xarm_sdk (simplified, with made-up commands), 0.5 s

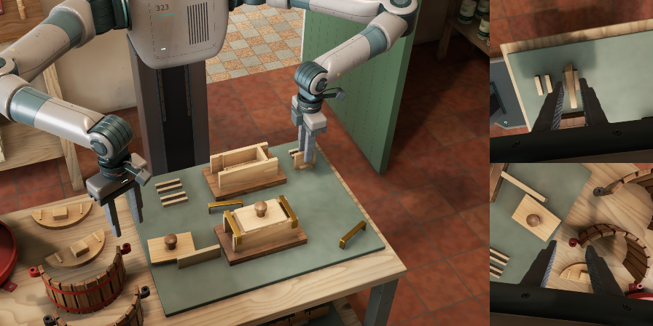R 680 -313 180, 0 0 -100, 39 -92 0, 50. L 493 232 65, 0 0 -100, 100 -2 0, 28. Base. Camera 1673 -407 1247, -69 26 -68, 36 93 0
right.set_servo_cartesian([679.9, -312.8, 180.2, -179.8, -0.3, 23.1])
right.set_gripper_position(333)
left.set_servo_cartesian([493.0, 231.8, 65.1, 179.9, -0.2, 89.1])
left.set_gripper_position(184)
base.move(0.0, 0.0, 0.0)

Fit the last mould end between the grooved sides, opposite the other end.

right.set_servo_cartesian([679.8, -312.9, 180.3, -179.8, -0.3, 23.1])
left.set_servo_cartesian([492.7, 231.7, 62.7, 180.0, -0.2, 89.1])
left.set_gripper_position(0)
base.move(-0.1, 0.0, 0.0)
